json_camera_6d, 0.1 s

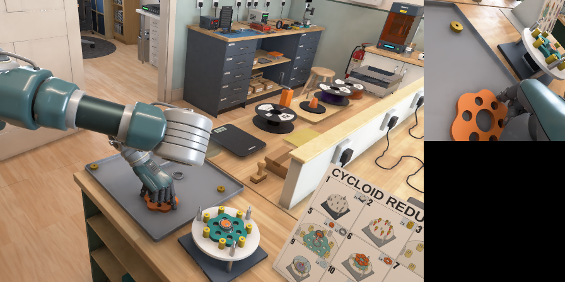R -159 175 934, -12 85 51, 91 30 -29, 65, tips 15 -8 124, 15 101 125, 6 44 74, -10 40 66, -22 39 59. Base. Camera 659, 12 -85 -51
{"arm": {"position": [-0.159, 0.175, 0.934], "rotation": [0.405, -0.425, 0.809, 0.907, 0.303, -0.294], "gripper": 0.065, "thumb": [0.015, -0.008, 0.124], "index": [0.015, 0.101, 0.125], "middle": [0.006, 0.044, 0.074], "ring": [-0.010, 0.040, 0.066], "little": [-0.022, 0.039, 0.059]}, "base": [0.000, 0.000, 0.000]}

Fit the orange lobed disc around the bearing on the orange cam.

{"arm": {"position": [-0.159, 0.175, 0.934], "rotation": [0.405, -0.425, 0.809, 0.906, 0.303, -0.294], "gripper": 0.048, "thumb": [0.015, -0.002, 0.124], "index": [0.015, 0.098, 0.125], "middle": [0.006, 0.044, 0.074], "ring": [-0.010, 0.040, 0.066], "little": [-0.021, 0.040, 0.059]}, "base": [0.000, 0.000, 0.000]}
